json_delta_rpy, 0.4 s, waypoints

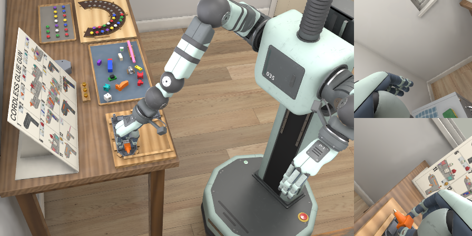R 588 -171 60, 0 1 -100, 92 -39 -1, 6, tips 13 27 104, 13 54 105, 6 37 53, -9 36 47. L 419 310 305, 0 0 -100, -100 0 0, 81, tips 13 10 103, 18 -89 104, 3 -89 105, -11 -90 102. Base. Camera 1007 569 1096, -44 -53 -73, -80 60 4

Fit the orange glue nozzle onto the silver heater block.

{"right": {"position": {"x": -1.2, "y": -0.4, "z": -9.5}, "rotation": {"roll": -0.7, "pitch": -2.3, "yaw": 1.5}, "grip": 0.00, "thumb": {"thumb_x": 0.6, "thumb_y": 10.9, "thumb_z": -3.3}, "index": {"index_x": 1.8, "index_y": -13.1, "index_z": -4.2}, "middle": {"middle_x": 0.0, "middle_y": 0.1, "middle_z": 0.0}, "ring": {"ring_x": 0.0, "ring_y": 0.0, "ring_z": -0.1}}, "left": {"position": {"x": -0.2, "y": -0.1, "z": 0.1}, "rotation": {"roll": 0.1, "pitch": 0.0, "yaw": 0.0}}, "base": {"forward": 0.0, "left": 0.1, "turn_left": 0.0}}
